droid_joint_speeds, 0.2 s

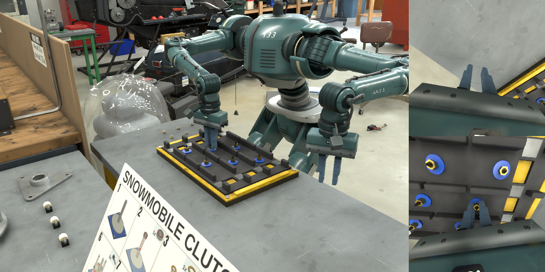R joints 90 -3 -102 82 91 -78 67, 404 99 51, 0 0 -100, 31 -95 0, 12. L joints 117 96 -117 99 87 -90 -145, 345 539 103, 1 0 -100, 51 -86 0, 21. Torso joints 310. Base. Camera 1019 1070 585, -48 -78 -40, -84 54 -5

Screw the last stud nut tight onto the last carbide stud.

[0.06, -0.02, -0.05, -0.02, 0.09, 0.04, 2.08, 0.95, 0.01, 0.00, 0.01, 0.00, 0.00, -0.02, 0.00, 0.81, -0.006, 0.000, 0.000, 0.00]
